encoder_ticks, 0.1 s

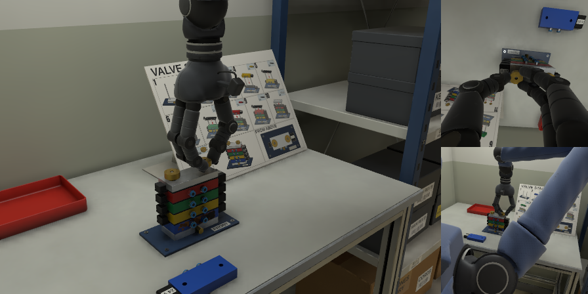R joints 147 34 -125 117 -71 40 84, 630 -181 140, 0 0 -100, 14 99 0, 14, tips 0 -18 176, 15 18 177, -15 17 178. Torso joints 412. Base. Camera 152 331 427, 61 -71 -36, -76 -65 0
3720,2434,630,3383,1245,2506,3002,14,0,-18,176,15,18,177,-15,17,178,412,0,0,2048

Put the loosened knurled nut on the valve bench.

3735,2425,608,3382,1268,2515,2732,0,0,3,167,15,3,172,-15,2,172,412,0,0,2048
